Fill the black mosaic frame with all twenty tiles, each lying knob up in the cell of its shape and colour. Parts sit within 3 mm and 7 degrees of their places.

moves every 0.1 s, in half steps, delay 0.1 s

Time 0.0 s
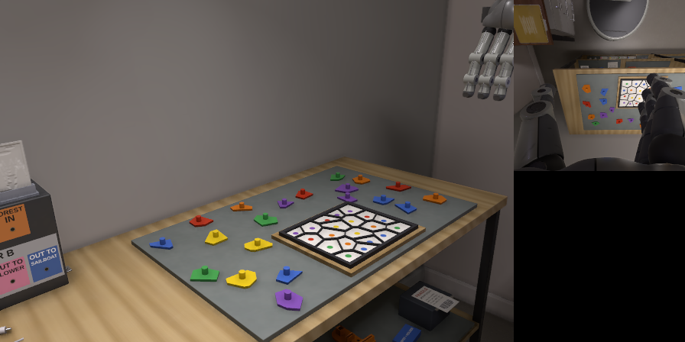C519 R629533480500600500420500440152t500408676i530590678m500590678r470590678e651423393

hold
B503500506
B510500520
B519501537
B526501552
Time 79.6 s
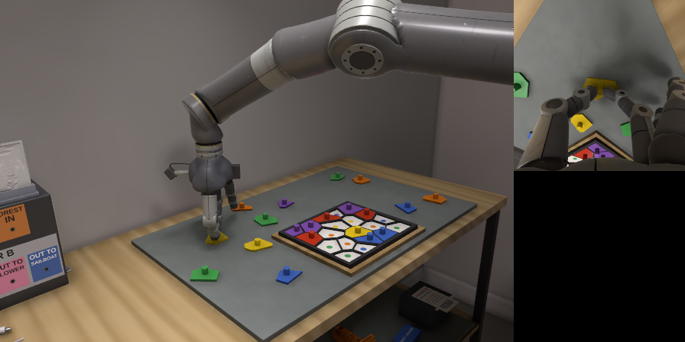C519 R472609480500600500506500600009t500484676i530615665m500517678r470617664e541504419

R500500500
R500496500i500498502r500498501
R503480500500498500500
R508464501500496500500r500498501e503474487
R527458501500486500500i500501499r500497502e506456479
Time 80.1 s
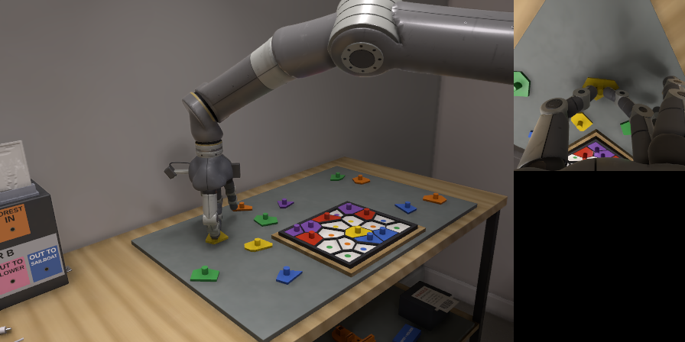C519 R472608480500600500505500600009t500484676i530612667m500517678r470613666e541503419

R550464501500474500500
R571470505500464500500
R592478506500454500500i500499500
R604488508499448498500
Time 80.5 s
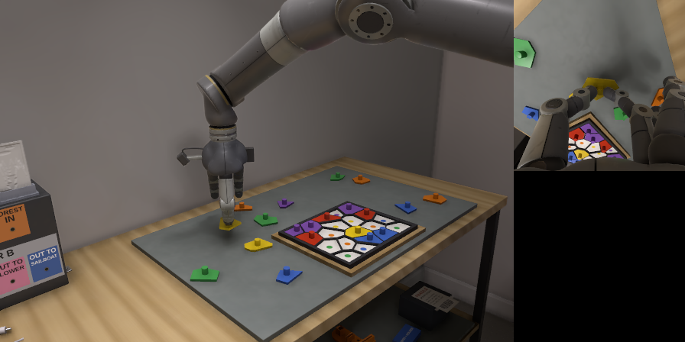C519 R485599481499600500483500598009t500484676i530612667m500517678r470611668e546484414

R609496507500446497500
R609500507500444497500
R609498504500444497500
R609498507499446498500
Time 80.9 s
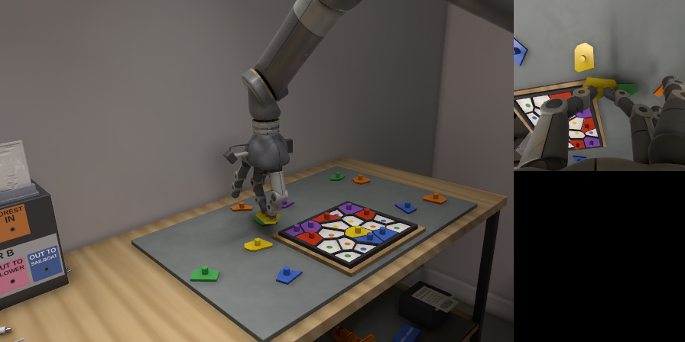C519 R506599482499600500448499585009t500484676i530611667m500517678r470611668e553471417

R609500507499446498500
R603502510500448497500
R593504507500452497500e541464529
R573510505499462498500e530478525
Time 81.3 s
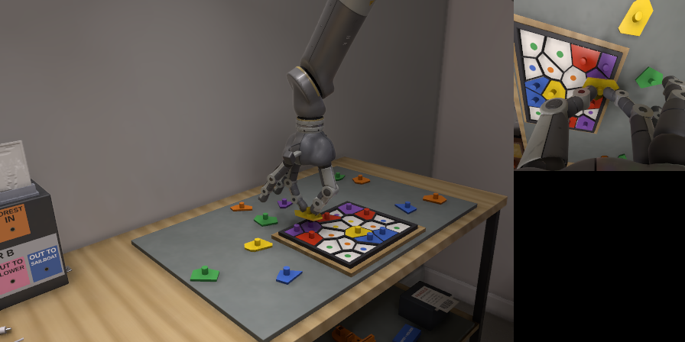C519 R532599484500600501415499553009t500484676i530611667m500517678r470611668e567456425

R554518503499474498500
R532524502499484498500
R514526502
R504518499
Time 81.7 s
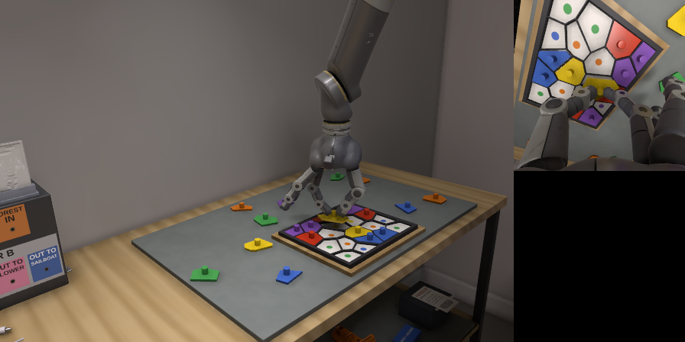C519 R542602484500600500407500537009t500484676i530611667m500517678r470611668e570455429

hold
hold
R501502502
R501508502500498500500
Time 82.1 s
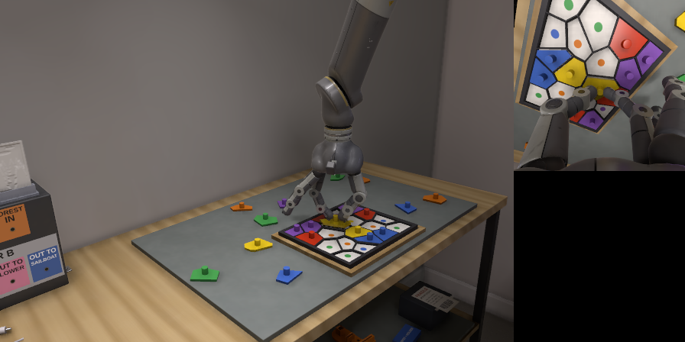C519 R543604484500600500407500537009t500484676i530611667m500517678r470611668e569457431

R500510500
R500510500
R500506500
hold
